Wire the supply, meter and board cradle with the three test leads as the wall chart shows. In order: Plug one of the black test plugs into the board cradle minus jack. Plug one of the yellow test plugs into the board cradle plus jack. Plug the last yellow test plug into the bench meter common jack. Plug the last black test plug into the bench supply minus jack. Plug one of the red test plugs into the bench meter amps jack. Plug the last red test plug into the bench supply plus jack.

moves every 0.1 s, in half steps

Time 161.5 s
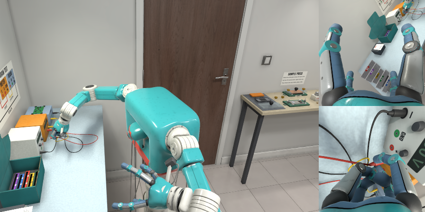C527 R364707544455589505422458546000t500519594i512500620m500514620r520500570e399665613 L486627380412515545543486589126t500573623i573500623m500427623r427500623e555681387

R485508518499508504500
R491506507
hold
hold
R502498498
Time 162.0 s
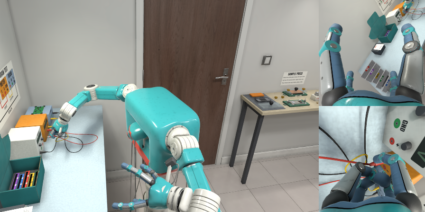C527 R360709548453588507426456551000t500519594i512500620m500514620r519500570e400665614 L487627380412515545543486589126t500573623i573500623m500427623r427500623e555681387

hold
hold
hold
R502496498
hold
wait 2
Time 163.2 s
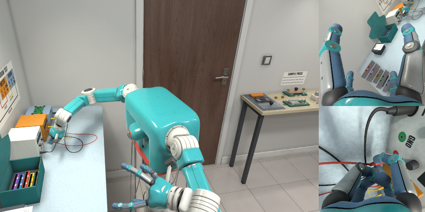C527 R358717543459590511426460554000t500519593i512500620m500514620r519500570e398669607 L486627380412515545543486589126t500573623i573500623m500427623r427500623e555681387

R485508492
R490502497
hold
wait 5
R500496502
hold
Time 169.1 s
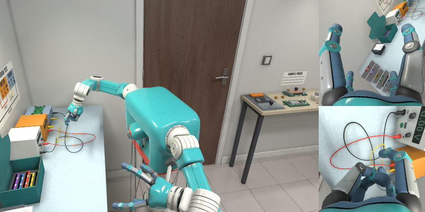C527 R386686551467594489421479558000t500519593i526500623m500527623r519500570e406654626 L487627380412515545543486589126t500573623i573500623m500427623r427500623e555681387

R515488506
hold
hold
hold
hold
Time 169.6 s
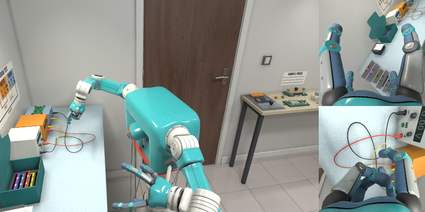C527 R388685552468594488421480559000t500519594i526500623m500527623r520500570e407653628 L487627380412515545543486589126t500573623i573500623m500427623r427500623e555681387

hold
hold
hold
hold
hold
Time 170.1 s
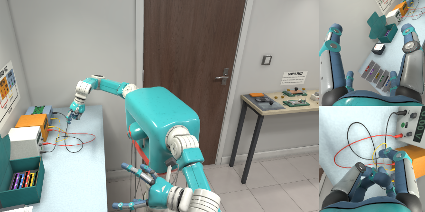C527 R388685552468594488421480559000t500519594i526500623m500527623r519500570e407653628 L487627380412515545543486589126t500573623i573500623m500427623r427500623e555681387

done
